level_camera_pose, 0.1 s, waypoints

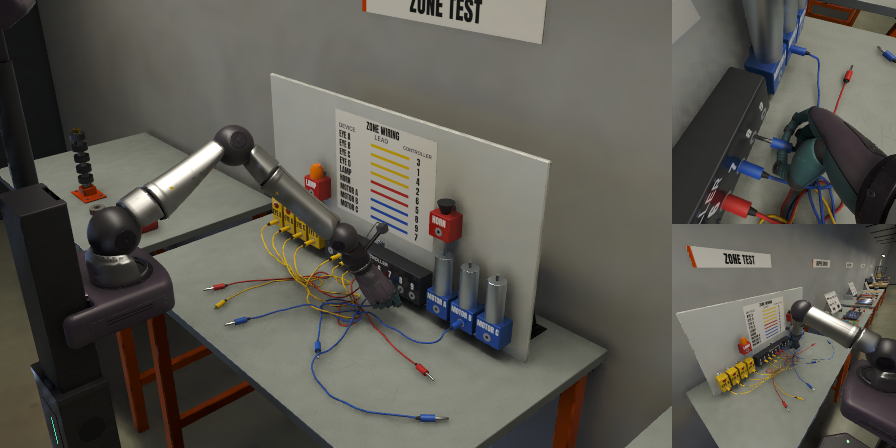R 115 1031 1607, 17 85 50, 60 32 -74, 3, tips 18 33 106, 20 58 108, 7 45 62, -10 43 56, -22 42 51. Base. Camera 1077, -1 45 89, 100 2 0
R529758652517585550560532426003t500500500i500500500m500500500r500500500l500500500 B500500500

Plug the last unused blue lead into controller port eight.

R529758652517584551561532427000t500509496i501490494m500501499
